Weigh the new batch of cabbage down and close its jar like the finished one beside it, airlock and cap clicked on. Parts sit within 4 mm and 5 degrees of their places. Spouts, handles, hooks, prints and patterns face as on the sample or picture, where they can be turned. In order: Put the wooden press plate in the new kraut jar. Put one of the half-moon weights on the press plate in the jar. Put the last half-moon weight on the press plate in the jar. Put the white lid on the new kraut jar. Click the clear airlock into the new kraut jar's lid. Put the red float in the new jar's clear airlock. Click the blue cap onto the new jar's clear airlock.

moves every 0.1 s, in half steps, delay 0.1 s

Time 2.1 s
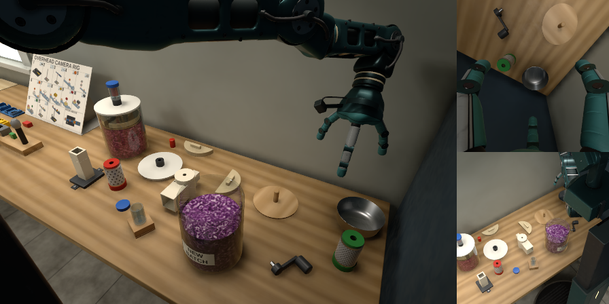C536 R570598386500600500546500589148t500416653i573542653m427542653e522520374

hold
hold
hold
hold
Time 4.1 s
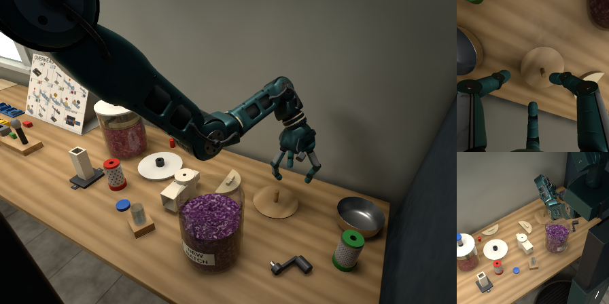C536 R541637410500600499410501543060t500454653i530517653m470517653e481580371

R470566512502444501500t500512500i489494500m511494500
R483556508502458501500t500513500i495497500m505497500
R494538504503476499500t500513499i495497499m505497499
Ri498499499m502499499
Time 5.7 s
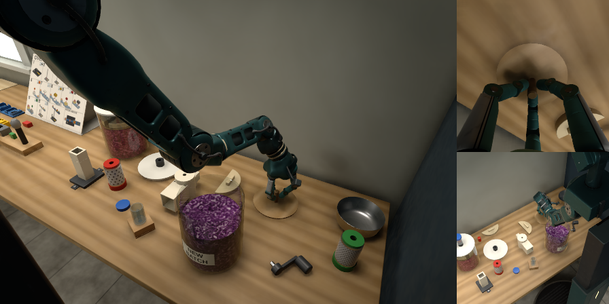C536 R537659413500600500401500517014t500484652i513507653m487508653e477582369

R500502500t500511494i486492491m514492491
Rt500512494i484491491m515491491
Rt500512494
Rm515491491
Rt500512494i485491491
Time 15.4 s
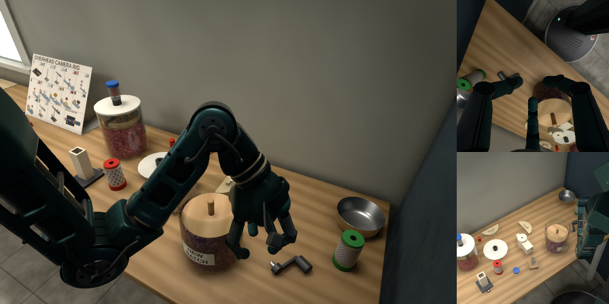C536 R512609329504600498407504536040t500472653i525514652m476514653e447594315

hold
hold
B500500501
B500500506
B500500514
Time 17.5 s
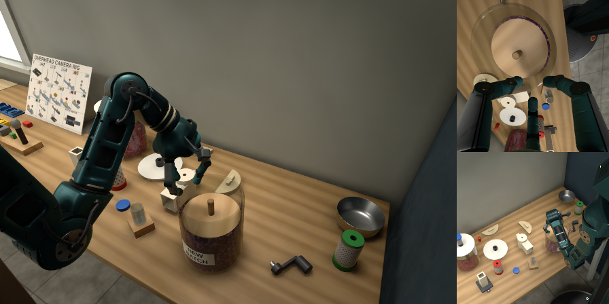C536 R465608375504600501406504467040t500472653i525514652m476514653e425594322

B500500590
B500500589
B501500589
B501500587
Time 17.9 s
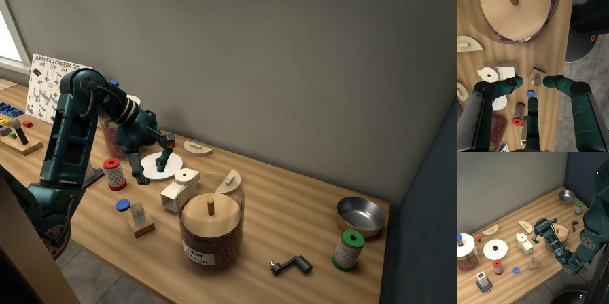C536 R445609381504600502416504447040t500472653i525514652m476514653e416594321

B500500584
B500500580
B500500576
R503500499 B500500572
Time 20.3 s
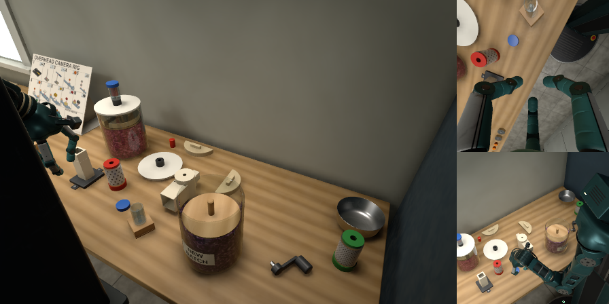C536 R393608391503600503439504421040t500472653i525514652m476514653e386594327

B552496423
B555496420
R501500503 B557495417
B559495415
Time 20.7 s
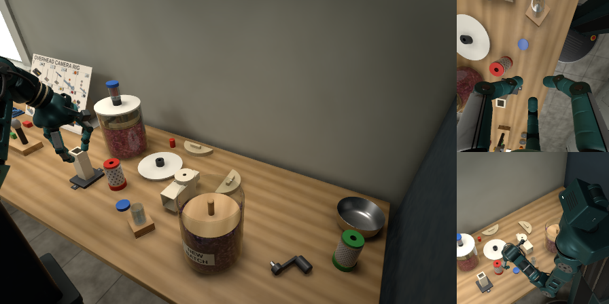C536 R396608405504600503423505437040t500472653i525514652m476514653e376594344

B559495413
B559495414
B558495414
B558495416
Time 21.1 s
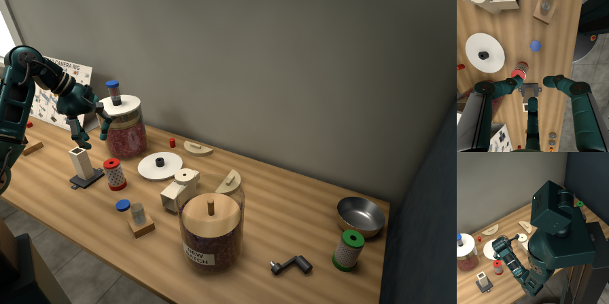C536 R406608421504600501408504461040t500472653i525514652m476514653e369594366

B556495419
B553495423
B550496427
B547496433
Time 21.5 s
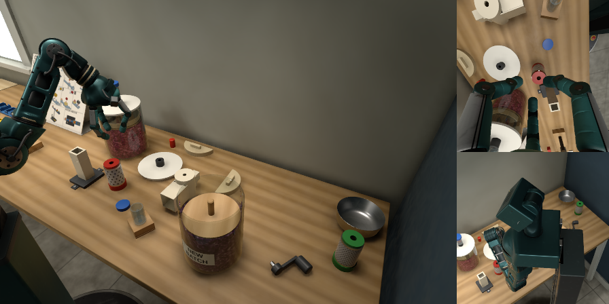C536 R416609432504600500402504483040t500472653i525514652m476514653e368594386

B543497438
B538497444
B533497453
B528498462
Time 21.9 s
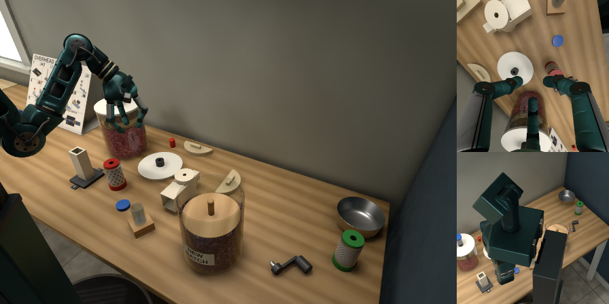C536 R425609437504600499400504498040t500472653i525514652m476514653e370594401

R499500497 B523498472
B517499480
B511499487
R498498499
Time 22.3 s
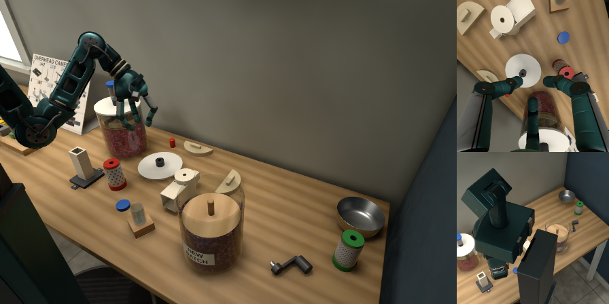C536 R430609441504600499400504507040t500472653i525514652m476514653e372594408

hold
hold
hold
hold
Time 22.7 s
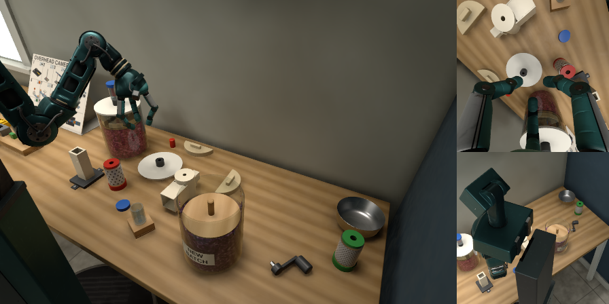C536 R429608441504600499400504507040t500472653i525514652m476514653e372594408

hold
hold
hold
hold
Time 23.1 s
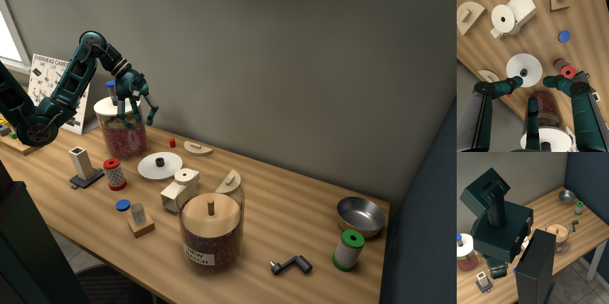C536 R430608441504600499400504507040t500472653i525514652m476514653e372594408

R500502500
R500514500e500514500
R500532500e500532500
R500546500e498546499
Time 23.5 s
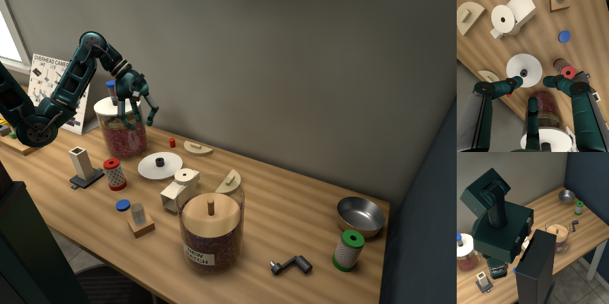C536 R430610441504600499400504507040t500472653i525514652m476514653e372597408

R500554500e495548496
R500554500e495546496
R500548500e496544498
R500542500e500542500
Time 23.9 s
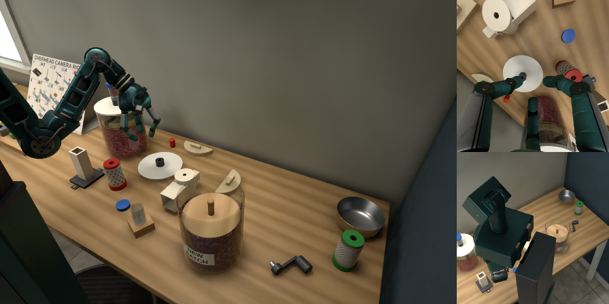C536 R430621441504600499400504507040t500472653i525514652m476514653e371606407

R500540500e500542500
R500540500e502542501
R500532500e505542504
R500518500e508530506
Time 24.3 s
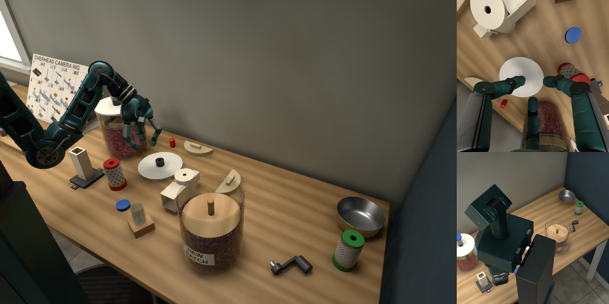C536 R430630441504600499400504507040t500472653i525514652m476514653e371615408

hold
hold
hold
hold
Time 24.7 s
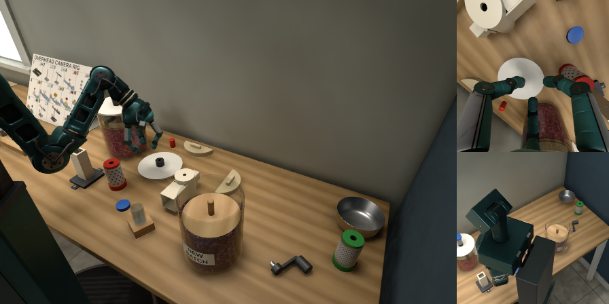C536 R430631441504600499400504507040t500472653i525514652m476514653e372616408

R523504498500504500500
R551506495500508500500
R581510492500512500500
R598512489501514498500
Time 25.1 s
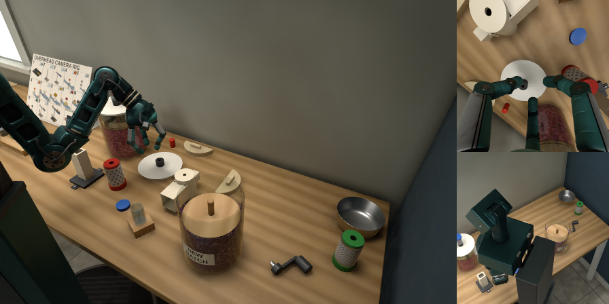C536 R436632440504600499401504511040t500472653i525514652m476514653e377615410

R607512489499514497500
R610508488499516497500
R610504488499516497500
R610502488502516496500
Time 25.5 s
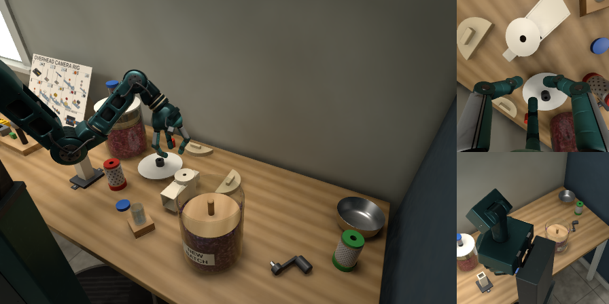C536 R458634437504600498402505521040t500472653i525514652m476514653e391610414

R609500490502516496500
R612500489499516497500
R609508490499516497500
R603524489499516497500
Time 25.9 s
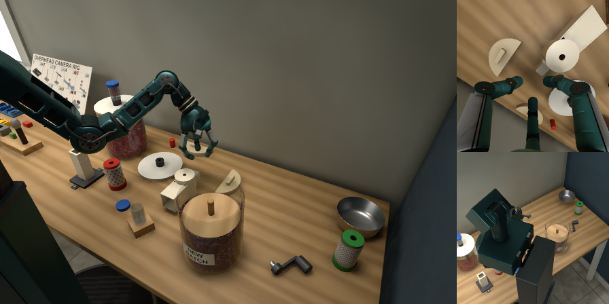C536 R480634435505600498405505532041t500472653i525514652m476514653e407601417

R588548491500516496500
R570564493500516496500
R539562496499512497500
R518548500499508497500
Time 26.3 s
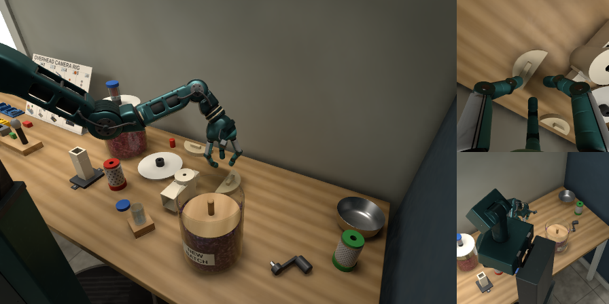C536 R497644433505600497410506542041t500472653i525514652m476514653e417592419

R504528500
hold
hold
hold
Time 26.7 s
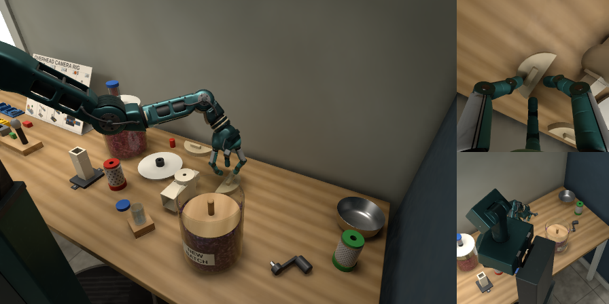C536 R498649433506600496411507544041t500472653i525514652m476514653e417592419

R499518502
R501536503t500503500i498499501m503498500
R501548503502500501500t500509500i493496501m508495500
R502544501t500513500i490494500m511493500
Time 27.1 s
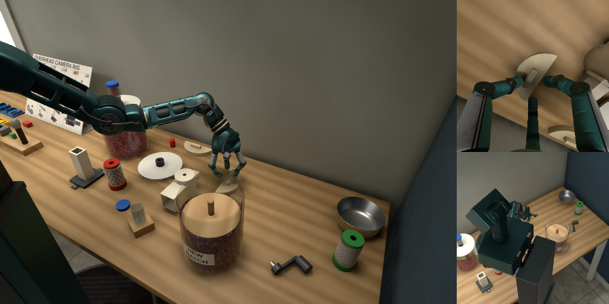C536 R498655433506600497411507544035t500475653i523513653m478513653e418591419

R498538499t500506499i494497499m505497499
R498526499t500504498i494496497m506496497
R497516501t500504497i494496496m506496496
Rt500508497i493496497m508495497
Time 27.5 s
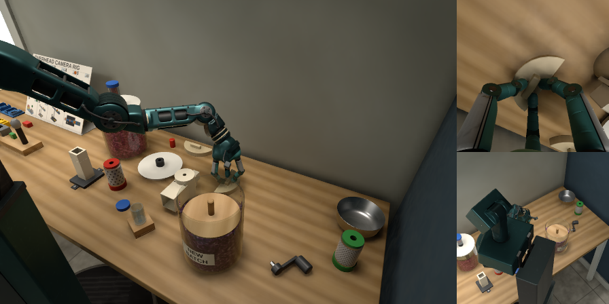C536 R499660433506600497411507544020t500481652i516509651m485509651e419589420

Rt500508497i494496498m507496497
Rt500509497i494496498m507496497
Rt500510496i494496497m507495496
Rt500511495i493495496m508494495
Rt500512495i492495496m509494495
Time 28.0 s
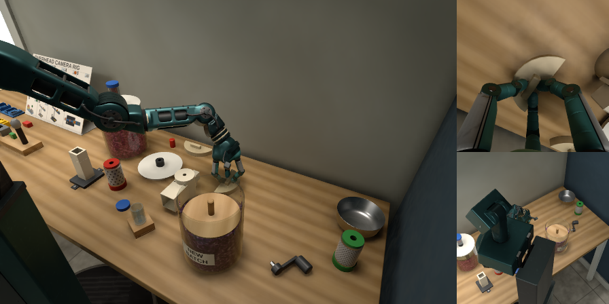C536 R499660433506600497411507545015t500482652i513507650m488507650e419589420

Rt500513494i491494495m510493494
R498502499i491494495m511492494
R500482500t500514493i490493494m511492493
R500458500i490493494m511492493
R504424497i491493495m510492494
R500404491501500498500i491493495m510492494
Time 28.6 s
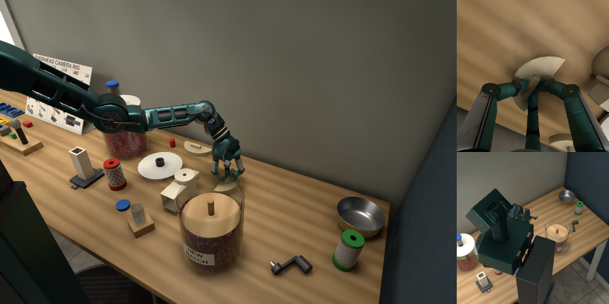C536 R499653433506600497411507544012t500480652i510506649m490506649e418591419

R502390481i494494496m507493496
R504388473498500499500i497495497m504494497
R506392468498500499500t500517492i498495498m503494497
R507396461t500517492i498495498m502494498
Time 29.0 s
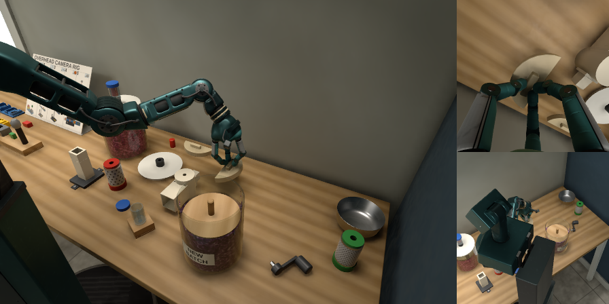C536 R499631428507600497411508545009t500480652i508505649m492504649e419591417

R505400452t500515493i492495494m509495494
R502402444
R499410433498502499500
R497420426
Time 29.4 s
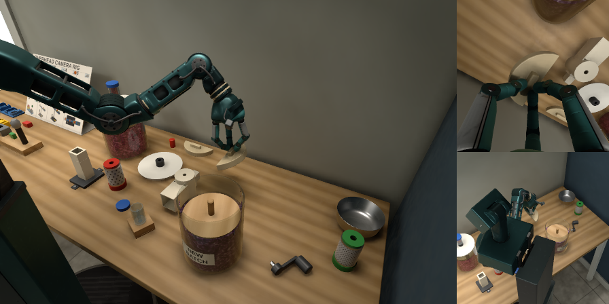C536 R500612417508600497411508545009t500480652i508505648m492504649e423587413

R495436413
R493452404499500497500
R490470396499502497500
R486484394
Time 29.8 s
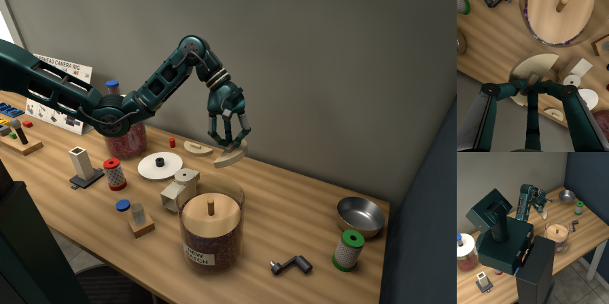C536 R499602401509600496411510545009t500480652i508505648m492504649e426586403

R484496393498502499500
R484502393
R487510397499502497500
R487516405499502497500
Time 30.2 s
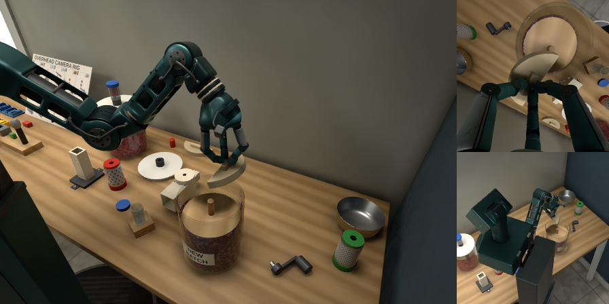C536 R496602379509599495412510546009t500480652i508505648m492504649e424589391

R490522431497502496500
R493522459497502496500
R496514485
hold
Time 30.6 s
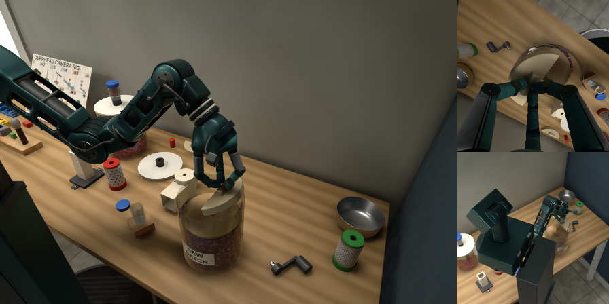C536 R494607366511599494413512547009t500480652i508505648m492504649e420592386

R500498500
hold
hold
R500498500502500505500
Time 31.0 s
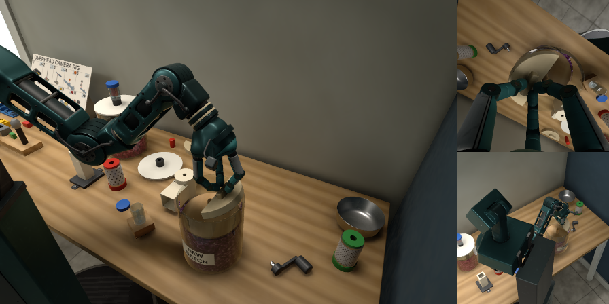C536 R494607366511599494413513547009t500480652i508505648m492504649e420592386

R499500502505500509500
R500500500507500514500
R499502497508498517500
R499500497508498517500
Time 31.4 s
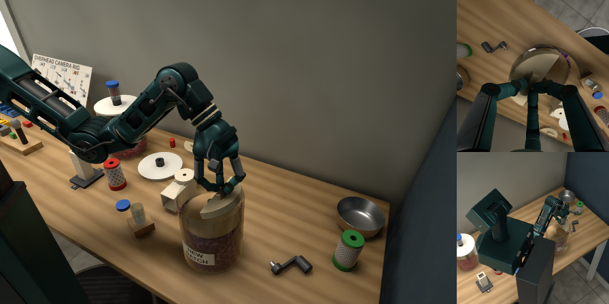C536 R494607366503600498412504548009t500480652i508505648m492504649e424588385

R498504499508498515500
R499510502506500510500
R500516500
R498522499
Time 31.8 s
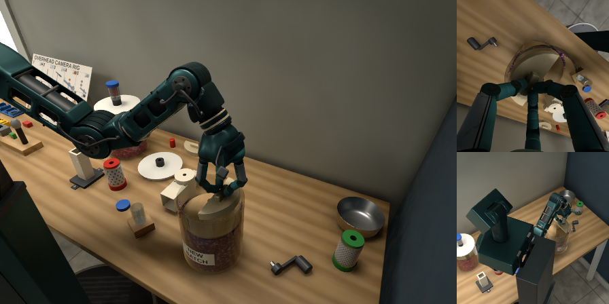C536 R494610366494600503412494547009t500480652i508505648m492504649e426585384

R498526499
R497526501
R499526502
R499524502
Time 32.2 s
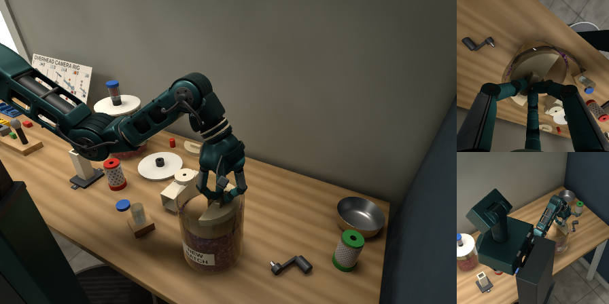C536 R494615366494600503412494547009t500480652i508505648m492504649e424588384

R500522500
R498518499
R498516499
R498512499
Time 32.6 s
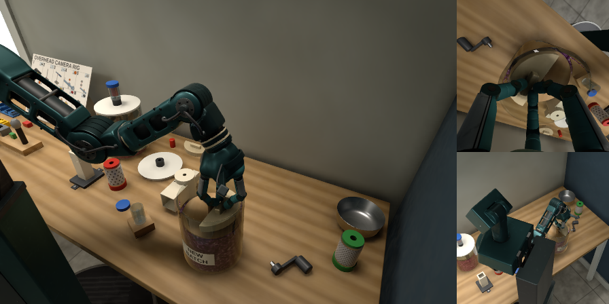C536 R494620366494600503412494547009t500480652i508505648m492504649e422589384

R500510500
R500506500497500496500
R500504500494500493500
R500504500494500490500
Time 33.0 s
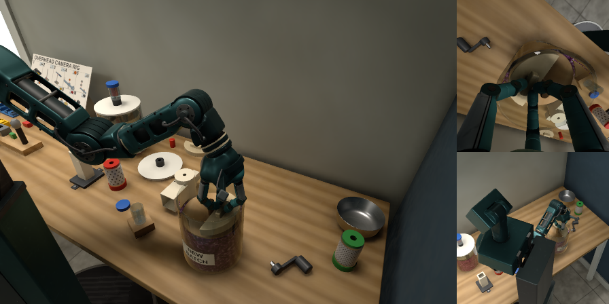C536 R494622366496600502412496547009t500480652i508505648m492504649e421591385

R500504500495500491500
R500504500496500494500i493496496m508495495
hold
hold
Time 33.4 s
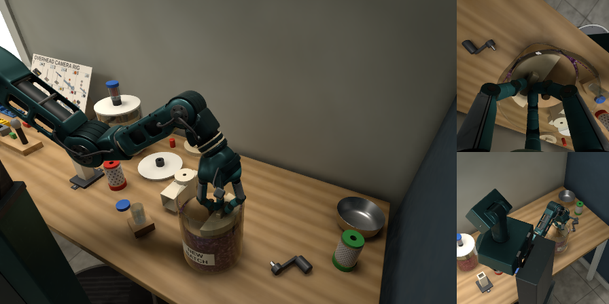C536 R494622366501600498412502547009t500479653i508504648m493504648e419593386

hold
Rt500508497i497498498m504498498
Rt500501500i500500501m500500501
R500498500t500499500i501501500m499501500
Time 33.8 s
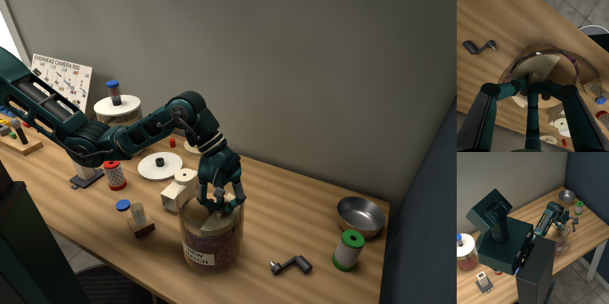C536 R494622366501600498412502547009t500479653i507504648m493504648e419593386

R500496500t500499499i502501500m498501500
Rt500498499i502501500m497501500
R497496501t500498499i503502500m497502500
Rt500498500i503502501m497502501
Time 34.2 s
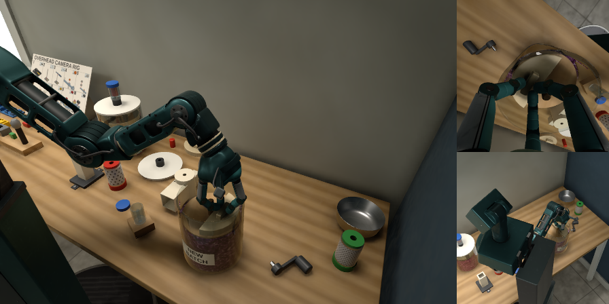C536 R494622366501600498412502547013t500476653i509505648m491505648e419593386

Rt500501500i506504502m493504502
R500496500t500499500i509505503m491505503
R500474500t500496500i512507503m488507503
R499446506t500495500i510506503
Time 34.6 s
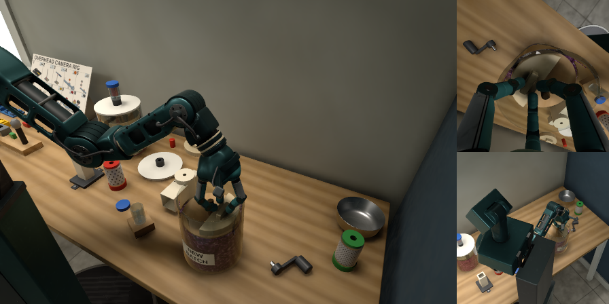C536 R494621366501600498412502547025t500476653i516509650m484509650e420592386

R494434532500494500500m493504502
R487442565499488502500
R478466594498486504500
R475490610498488504500
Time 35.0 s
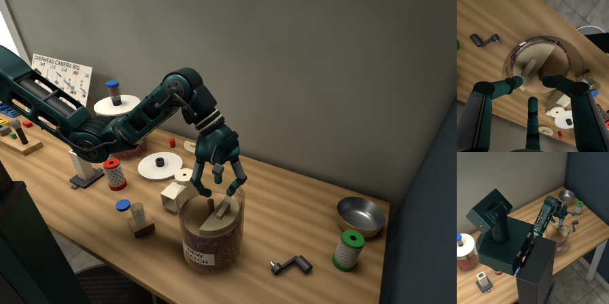C536 R492609374501600498410502543040t500471653i524514652m476514653e422591391

R471508617501488503500
R473514618501488503500
R473518613499488502500
R473522613499488502500
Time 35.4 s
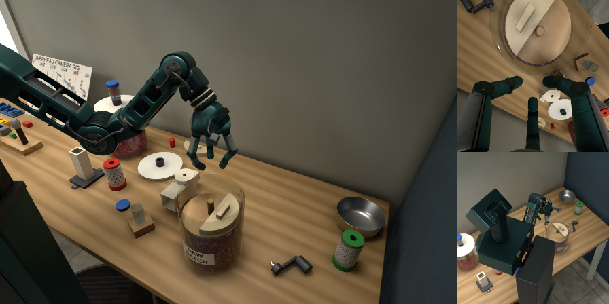C536 R486611401499600497406500534041t500471653i524514652m475514653e418594403

R474526612501488503500
R474530612501490503500
R474532612499490502500
R472534611499488502500
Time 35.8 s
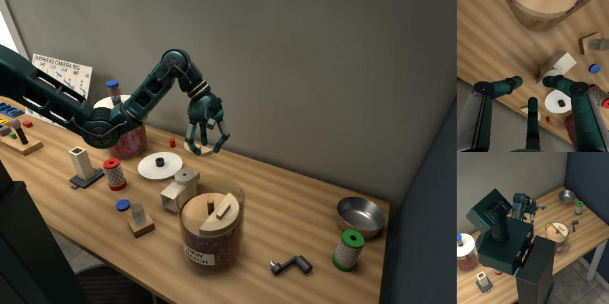C536 R481617424498600496404499526041t500471653i524514652m475514653e413597414

R474532612500488500500
R474534612500488500500
R474536612501488503500
R473536609501488503500
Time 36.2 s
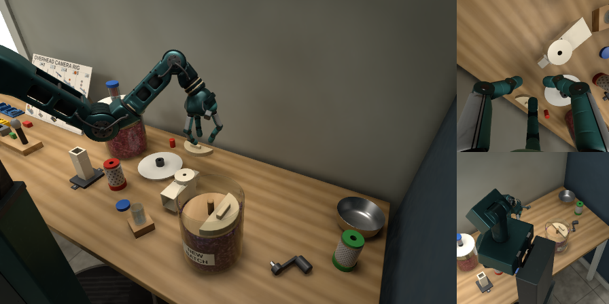C536 R475624447498600496402498518041t500471653i524514652m475514653e408597424

R473538609500490500500
R474540607500488500500
R474544607500488500500
R475550603499486502500
